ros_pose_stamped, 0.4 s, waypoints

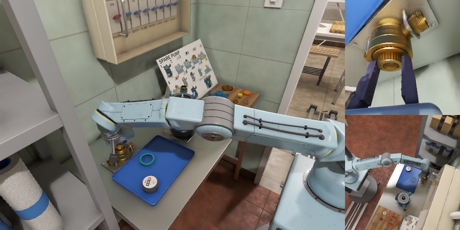R 751 303 74, 27 -13 -95, 45 90 0, 34. Camera 225 606 625, 50 -64 -59, -80 -60 -3
pose: {position: {x: 0.7511, y: 0.3027, z: 0.0737}, orientation: {x: 0.226, y: 0.962, z: -0.034, w: 0.150}}
gripper: {position: 0.0341}

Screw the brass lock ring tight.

pose: {position: {x: 0.7430, y: 0.3071, z: 0.0752}, orientation: {x: -0.006, y: 0.988, z: 0.002, w: 0.157}}
gripper: {position: 0.0506}
